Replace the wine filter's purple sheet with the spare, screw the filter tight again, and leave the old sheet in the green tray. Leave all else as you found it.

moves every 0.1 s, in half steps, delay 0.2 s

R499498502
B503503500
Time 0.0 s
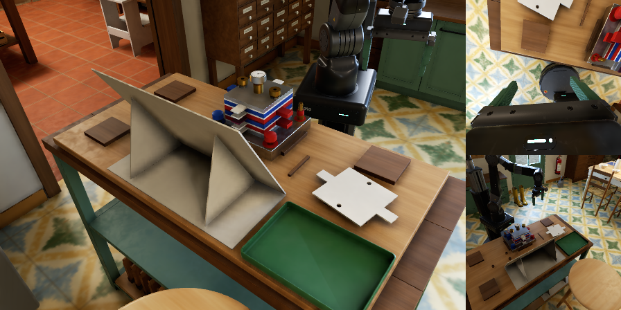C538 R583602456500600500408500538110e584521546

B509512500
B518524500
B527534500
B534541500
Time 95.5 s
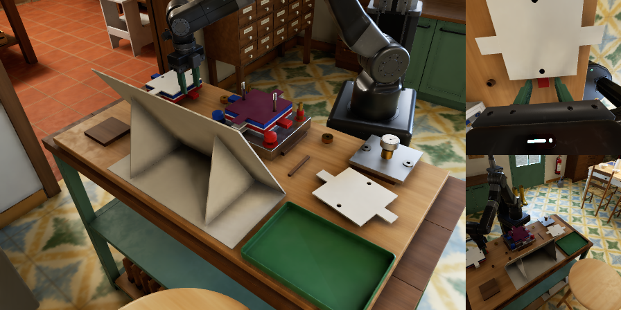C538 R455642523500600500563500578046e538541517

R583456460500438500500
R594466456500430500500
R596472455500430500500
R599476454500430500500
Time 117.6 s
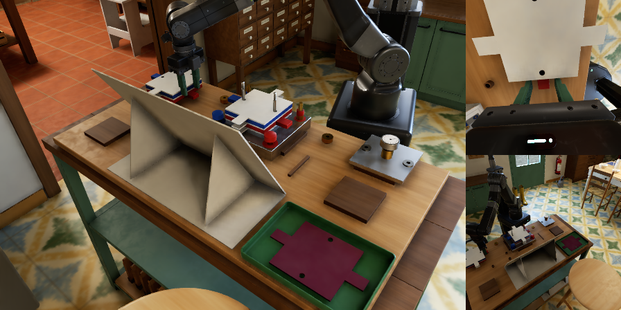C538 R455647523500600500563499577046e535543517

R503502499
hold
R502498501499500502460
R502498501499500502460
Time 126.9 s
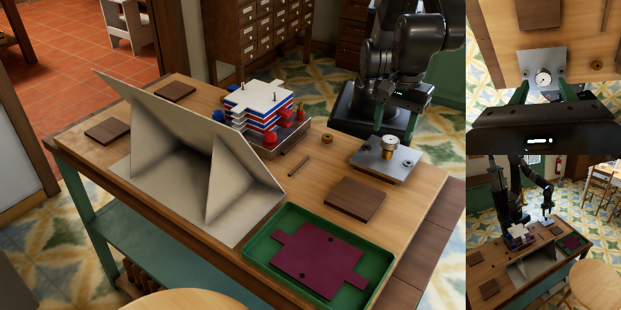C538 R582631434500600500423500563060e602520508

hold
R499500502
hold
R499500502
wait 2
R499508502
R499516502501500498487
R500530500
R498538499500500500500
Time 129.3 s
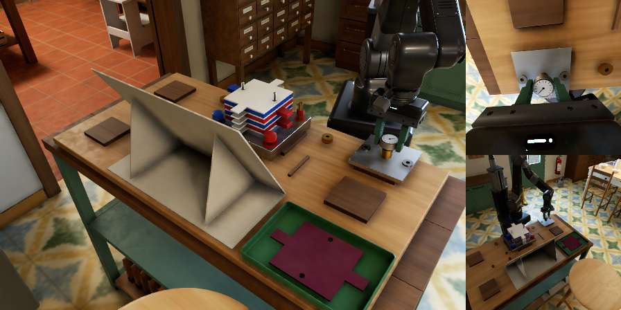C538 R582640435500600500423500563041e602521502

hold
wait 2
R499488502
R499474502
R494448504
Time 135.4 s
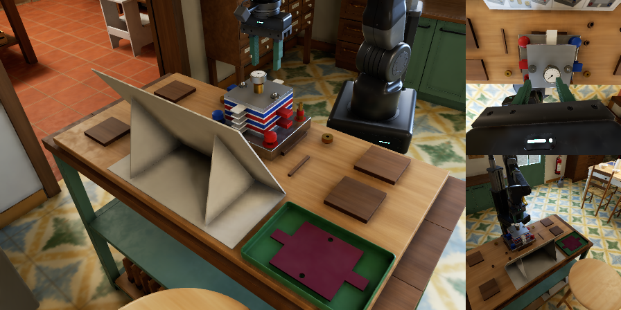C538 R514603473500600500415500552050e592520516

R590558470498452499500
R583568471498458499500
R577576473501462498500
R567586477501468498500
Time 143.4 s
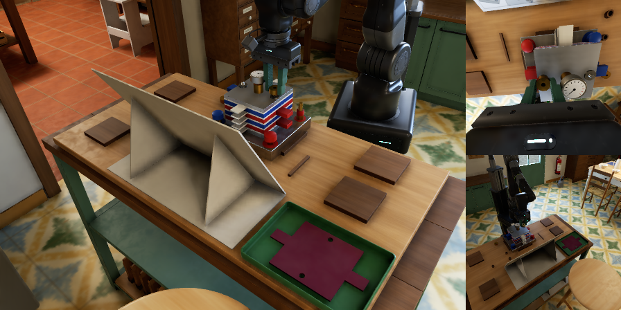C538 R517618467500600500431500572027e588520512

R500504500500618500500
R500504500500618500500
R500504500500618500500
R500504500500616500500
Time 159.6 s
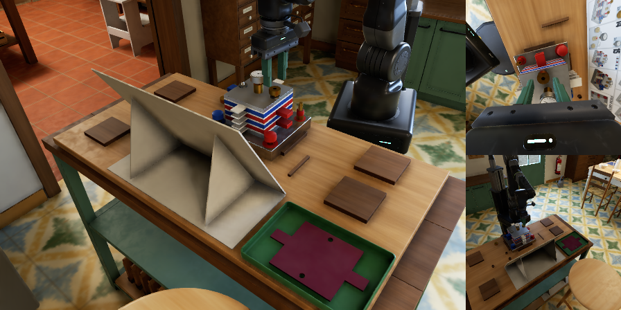C538 R517612467500600500432500426039e590520513

R502524501499392502461
R500510500500432500500
hold
R502498501500496500500
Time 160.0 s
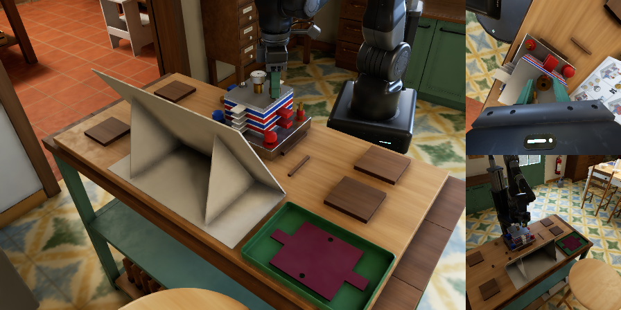C538 R517619467500600500506500400039e588520512

hold
hold
R502498501500508500500
R502498501500548500500
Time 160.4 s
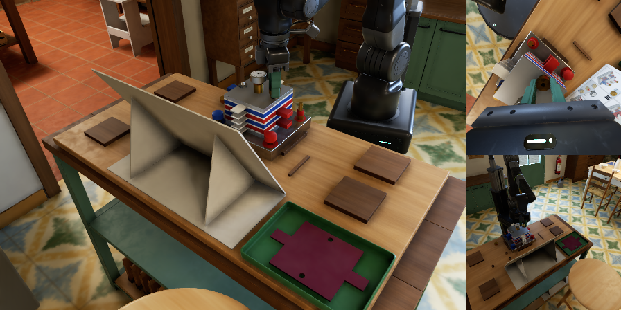C538 R517619467500600500510500401027e588521511

R502498501500592500500
R502498501500612500500
R502498501500614500500
R503498499500616500500
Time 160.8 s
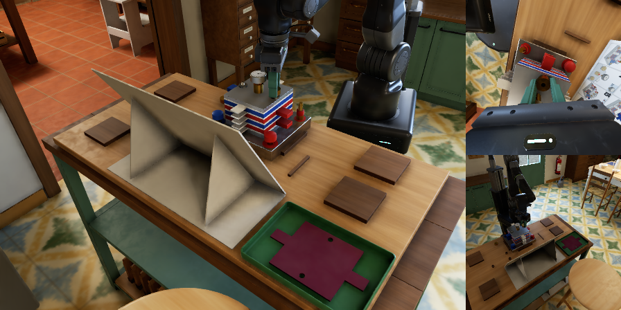C538 R517619467500600500466500406027e588521511

R503498499500616500500
R503498499500616500500
R501498498500616500500
R501500498500616500500
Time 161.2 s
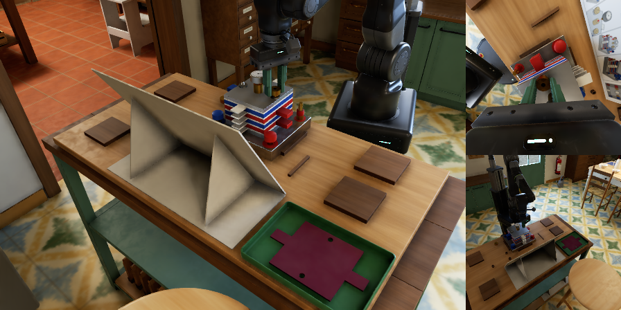C538 R517619467500600500407500464027e588521511

R501500498500616500500
R501500498500616500500
R499500497500616500500
R498498499500616500500
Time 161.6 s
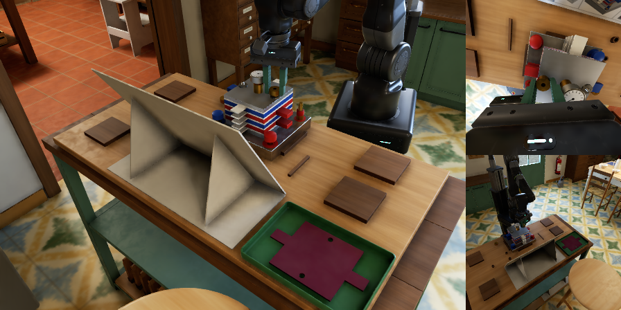C538 R517619467500600500412500547027e588521511

R498498499500616500500
R498498499500616500500
R498498499500616500500
R498498499500616500500
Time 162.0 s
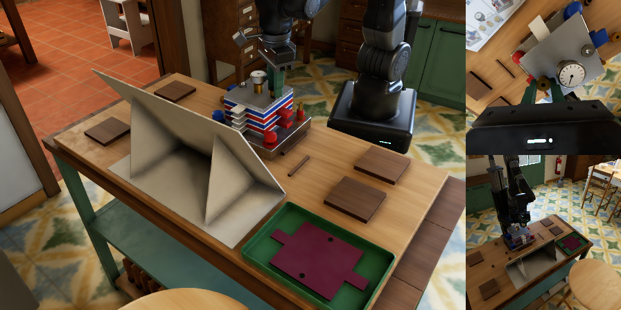C538 R517619467500600500478500597027e588521512

R497498501500616500500
R497498501500616500500
R499498502500616500500
R499498502500616500500
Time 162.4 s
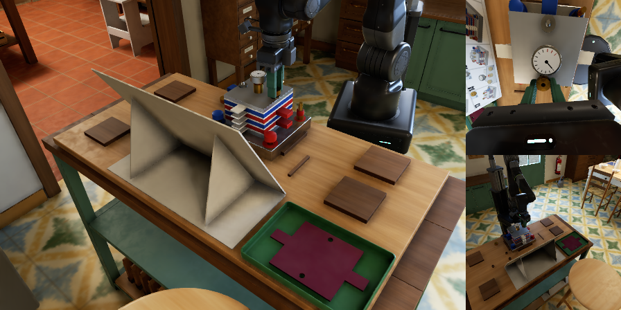C538 R517619467500600500559500581027e588521511

R499498502500608500500
R499498502500568500500
hold
R501498503500504500500
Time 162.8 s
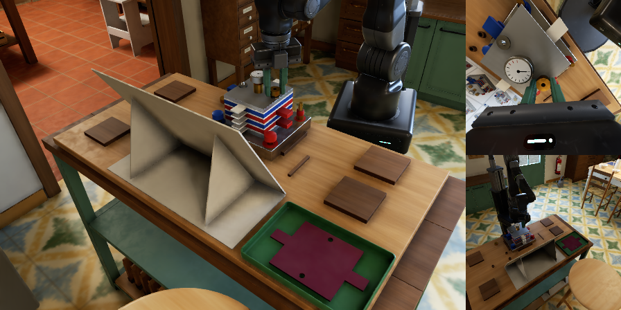C538 R517619467500600500599500514027e588521511

hold
hold
R501498503500498500512
hold
hold
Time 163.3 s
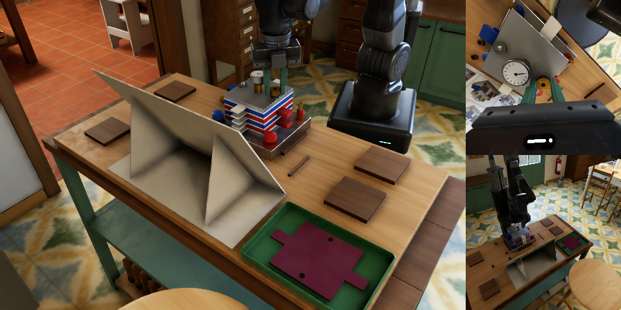C538 R517619467500600500600500509027e588521511

hold
R499498502500492500500
R500492500500452500500
R502482501500410500500
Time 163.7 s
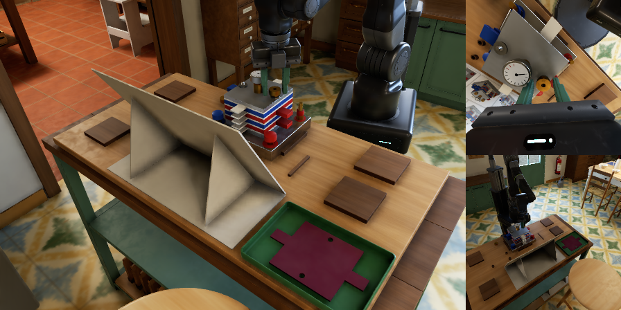C538 R517619467500600500599500510039e588521511

R502468501500388500500
R502458501500384500500
R502458501500384500500
R502464501500384500500
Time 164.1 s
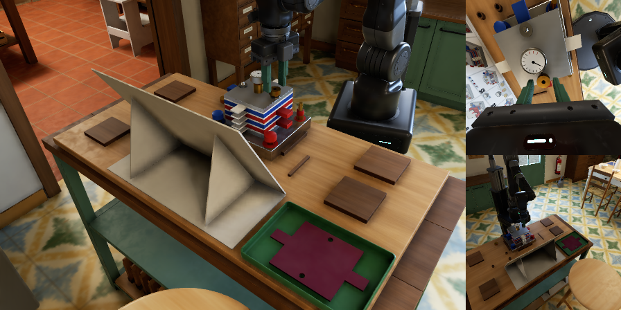C538 R517614467500600500573500569039e589520512

R500476500500384500500
R500488500500384500500
R502496501500384500500
R502500501502384501500
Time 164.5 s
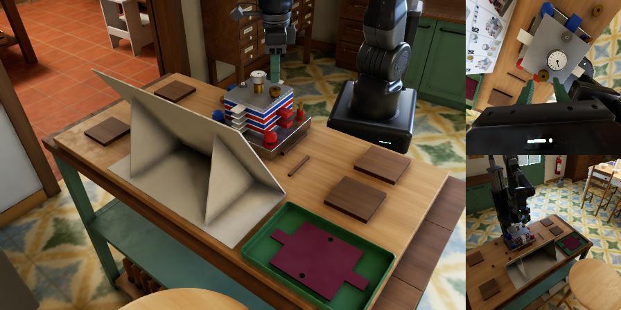C538 R517608467500600500495500600039e591520514

R502500501502384501500
R500500500500384500500
R500498500500386500500
R502500501500386500500
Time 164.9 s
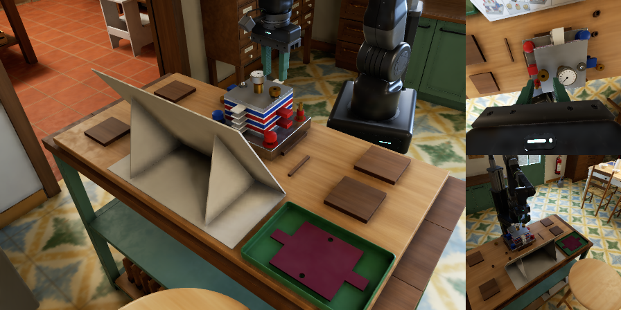C538 R517608467500600500421500562039e591520514

R502502501500384500500
R502506501500384500500
R502516501500384500500
R502528501500384500500
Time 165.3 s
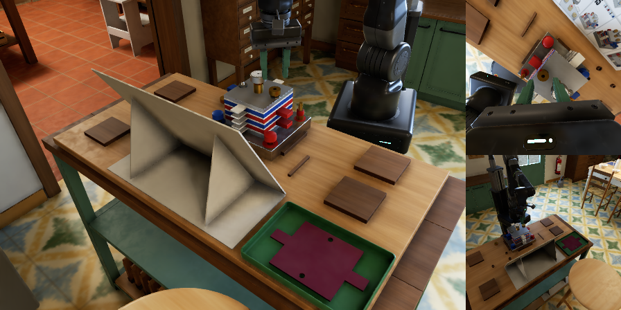C538 R517608467500600500402500481039e591520514

R500538500499384502500
R500542500499384502500
R502534501500384500500
R502524501500392500461
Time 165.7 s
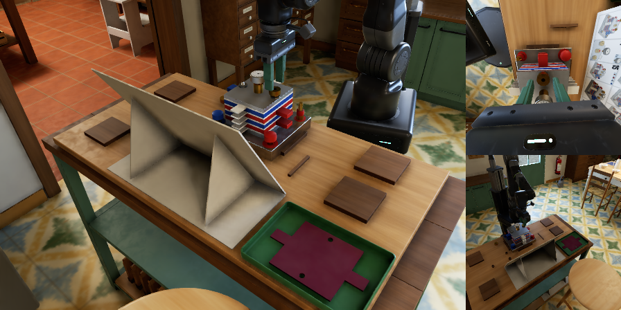C538 R517615467500600500450500414039e589520513

R502510501499432502500
R502502501
R502498501500496500500
hold
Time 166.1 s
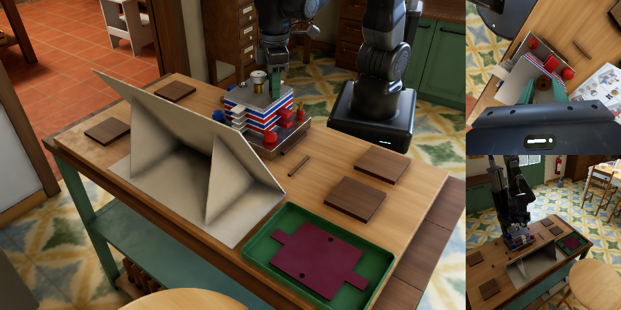C538 R517619467500600500510500400027e588521511

hold
R502500501500508500500
R502500501500548500500
R502500501500592500500
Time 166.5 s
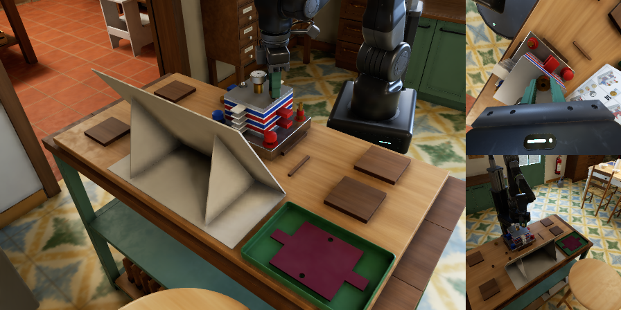C538 R517619467500600500510500400027e588521511

R502500501500612500500
R502500501500614500500
R502500501500616500500
R502500501500616500500
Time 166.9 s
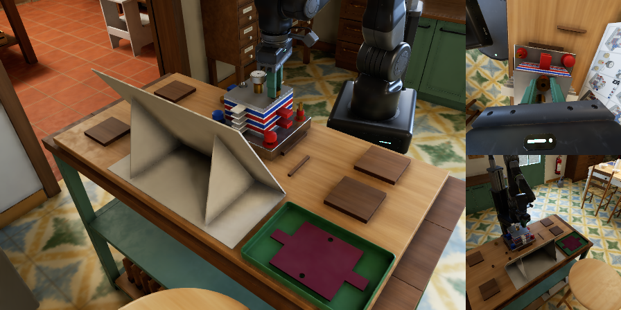C538 R517619467500600500447500415027e588521511

R500500500500616500500
R500500500500616500500
R500500500500616500500
R500500500500616500500
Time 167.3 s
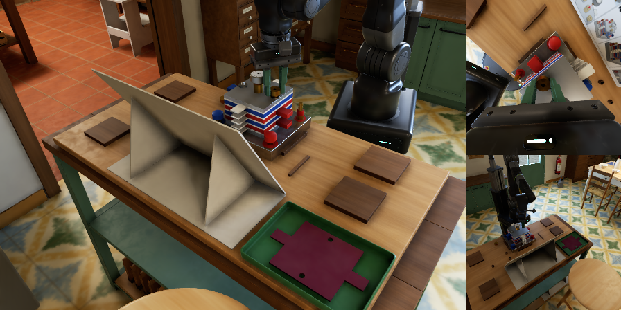C538 R517619467500600500401500485027e588521511

R500500500500616500500
R500500500500616500500
R500500500500616500500
R500500500500616500500
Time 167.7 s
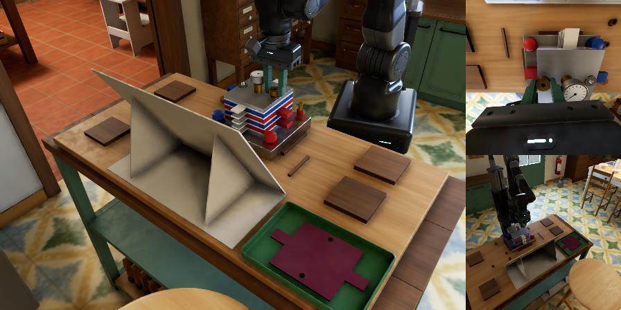C538 R517619467500600500424500565027e588521511

R500500500500616500500
R500500500500616500500
R500500500500616500500
R499500502500616500500
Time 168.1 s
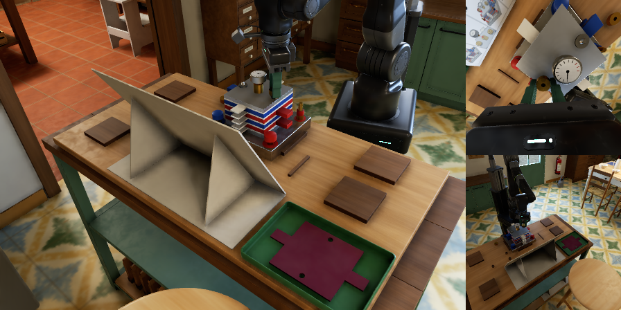C538 R517619467500600500499500600027e588521511

R499500502500616500500
R499500502500616500500
R499500502500616500500
R499500502500608500500
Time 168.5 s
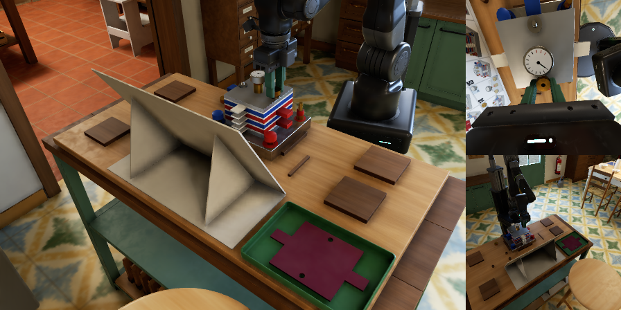C538 R517619467500600500575500566027e588521511

R499500502500568500500
R499500502500526500500
hold
hold
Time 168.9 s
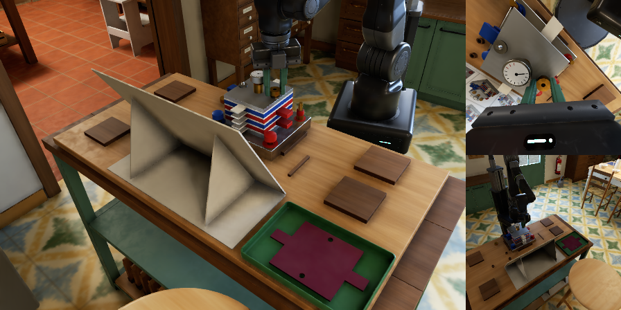C538 R517619467500600500599500510027e588521511

R499498502500498500512
hold
hold
hold
R502498501500492500500
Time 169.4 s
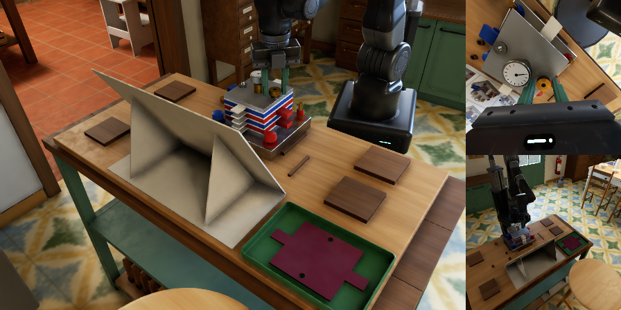C538 R517619467500600500600500510039e588521511

R502492501500452500500
R502480501500410500500
R502468501500388500500
R502460501500384500500
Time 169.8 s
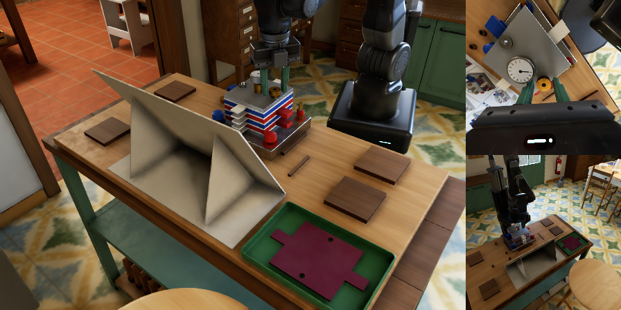C538 R517618467500600500594500533039e588521511

R502460501500384500500
R502464501500384500500
R500476500500384500500
R500488500500384500500
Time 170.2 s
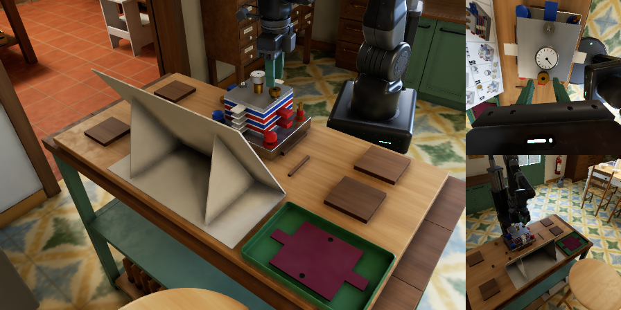C538 R517610467500600500537500593039e590520513

R502496501500384500500
R502498501500386500500
R502500501500386500500
R500500500500384500500
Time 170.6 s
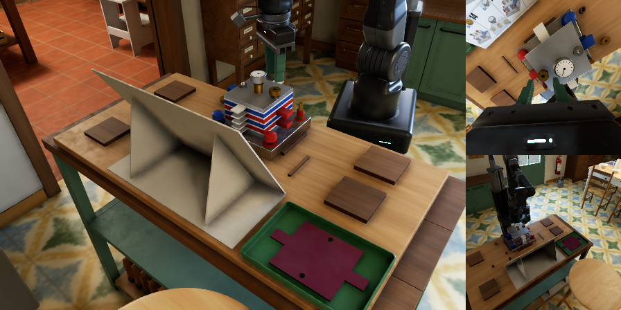C538 R517608467500600500454500589039e591520514

R502500501500384500500
R502500501500384500500
R503500499500384500500
R501504498500384500500
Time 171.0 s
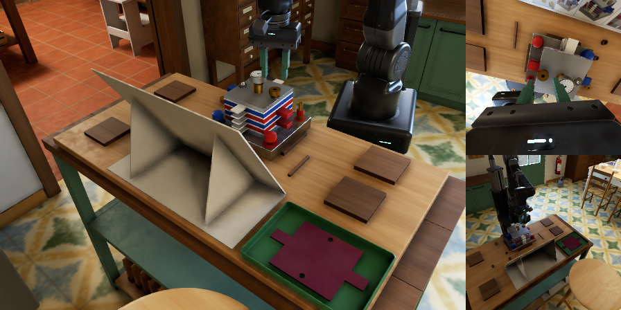C538 R517608467500600500403500524039e591520514

R500518500500384500500
R501530503499384502500
R502538501499384502500
R502540501500384500500
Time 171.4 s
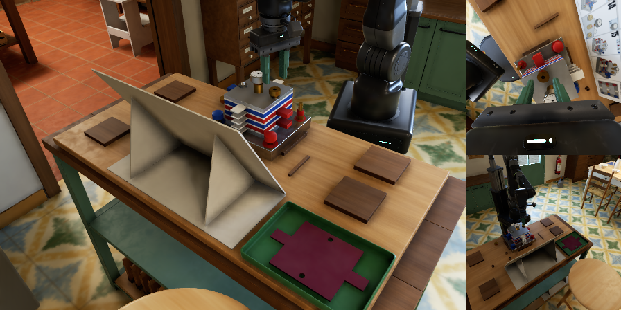C538 R517611467501600500418501442039e590520514

R500534500500384500500
R502524501500392500461
R502510501500432500500
hold
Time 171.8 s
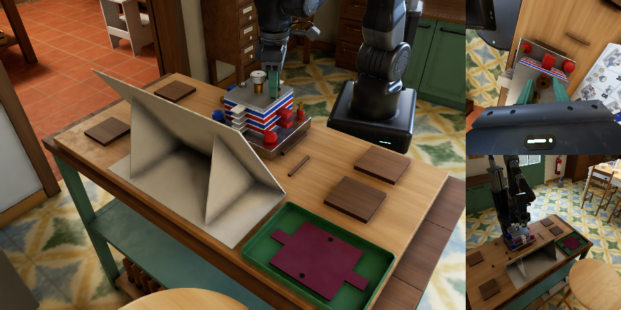C538 R517619467500600500490500401039e588521512

R502500501
R502500501499508502500
R502500501499544502500
R502500501500582500500
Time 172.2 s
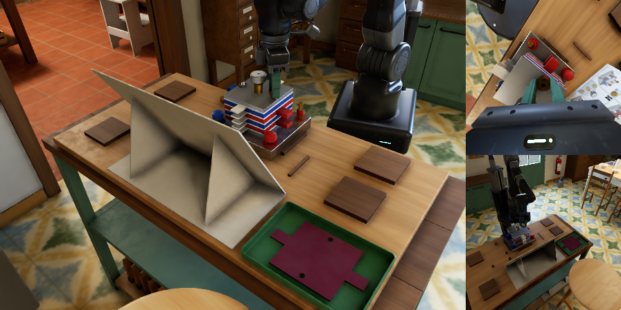C538 R517619467500600500509500400027e587521511

R502500501500602500500
R502500501500606500500
R502500501500606500500
R502500501500606500500
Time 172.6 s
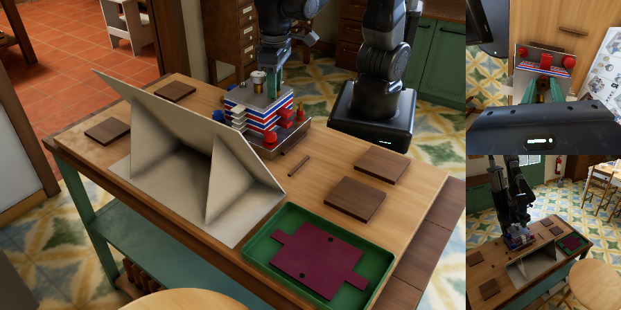C538 R517619467500600500452500412027e588521511

R500500500500606500500
R500500500500606500500
R500500500500608500500
R500500500500608500500
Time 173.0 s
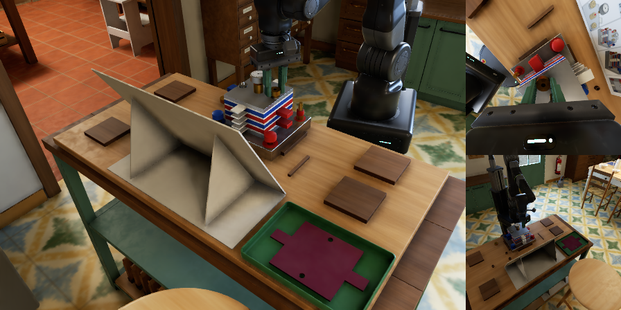C538 R517619467500600500404500472027e588521511

R500500500500606500500
R500500500500606500500
R500500500500608500500
R500500500500608500500
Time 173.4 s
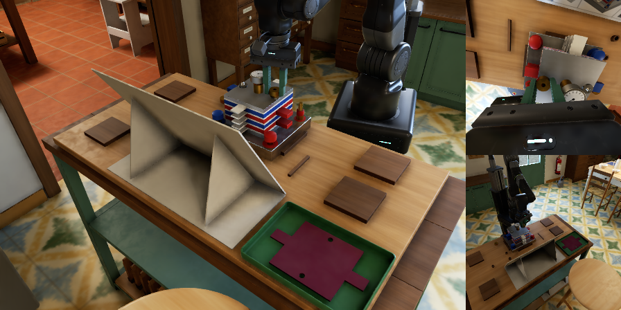C538 R517620467500600500412500548027e588521511

R500500500500608500500
R500500500500602500500
R500500500500566500500
hold
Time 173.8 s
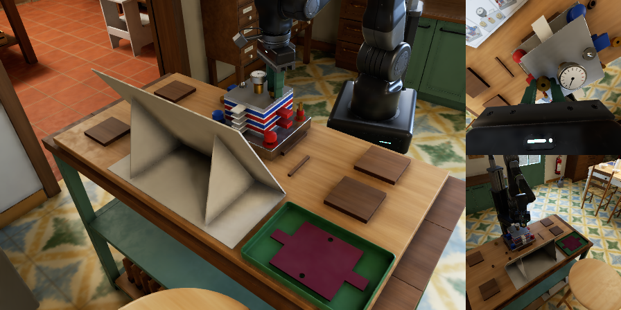C538 R517620467500600500471500596027e588521511

hold
hold
R500500500500504500512
hold
hold
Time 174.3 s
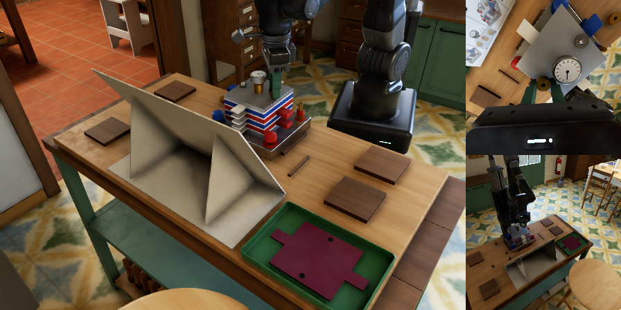C538 R517620467500600500489500599027e588521511

hold
hold
hold
hold
hold
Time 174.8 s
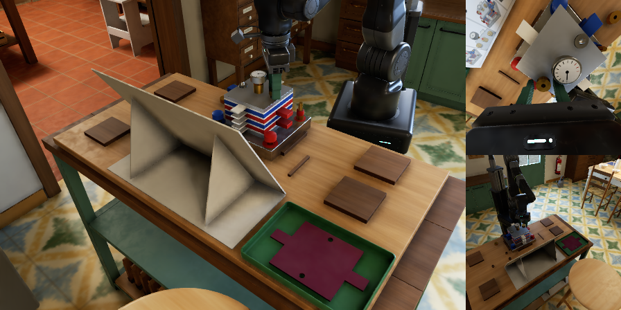C538 R517620467500600500490500600039e588521511

R502498501
hold
R502498501
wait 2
R502488501
R502476501
R502454501
R499436502500498500511
R493430510500490500500
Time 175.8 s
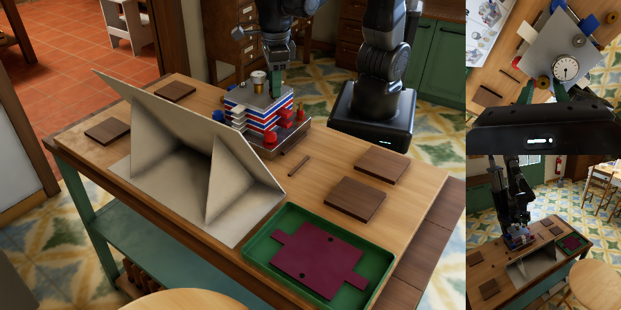C538 R517617467500600500490500600039e589520512

R483436523500476500500
R466456546500452500500
R450478570500430500500
R440502581502418501500
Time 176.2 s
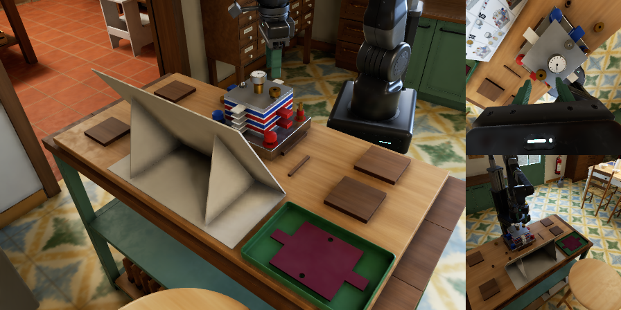C538 R515603470500600500482500598050e592520516

R440520583502416501500
R443536580502420501500
R444546578500424500500
R446556572500430500500
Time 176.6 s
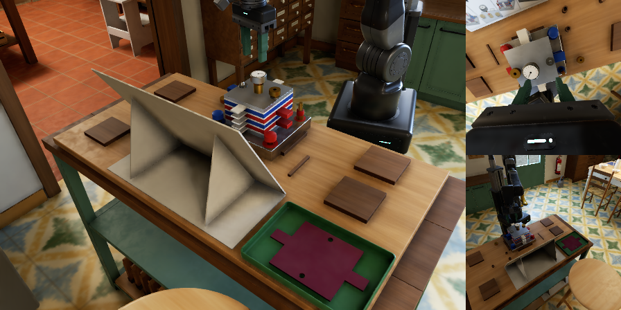C538 R504603486500600500432500574050e587520516

R450564568502434501500
R455572563501440503500
R458578560501446503500
R463584554502454501500
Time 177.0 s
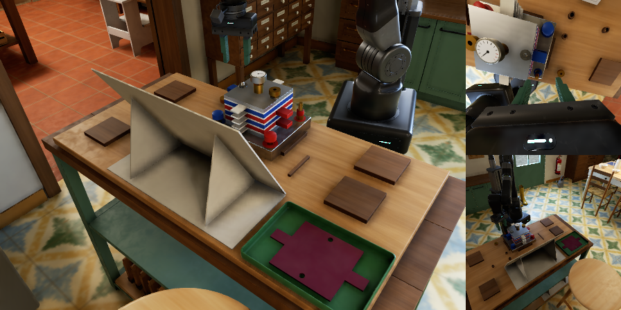C538 R492614501501600500404501529050e577522516

R469588545502464501500
R477584532501478503500
R487572520501488503500
R496550509
